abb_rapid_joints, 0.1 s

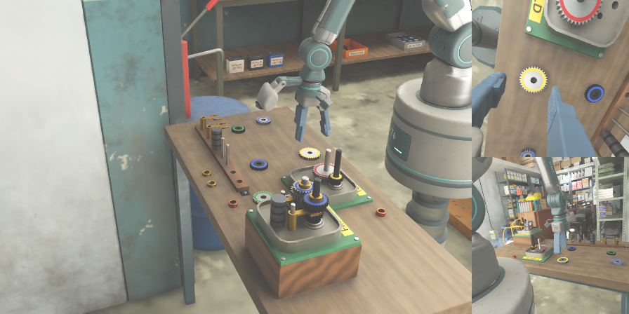R joints -5 31 125 3 18 79, 488 47 873, 9 3 -100, 97 23 10, 73. Torso joints 196. Base. Camera 846 1301 1567, -11 -85 -51, -99 13 0
MoveAbsJ [-5.3,31.3,124.7,3.4,18.4,79.0], vmax, fine, tool0;
g_MoveTo 72.7;
Set_torso [195.9];
Set_base [0.0,0.0,0.0];

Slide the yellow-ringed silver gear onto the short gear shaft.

MoveAbsJ [-5.4,35.2,124.9,3.4,14.1,79.0], vmax, fine, tool0;
Set_base [0.2,0.0,0.0];
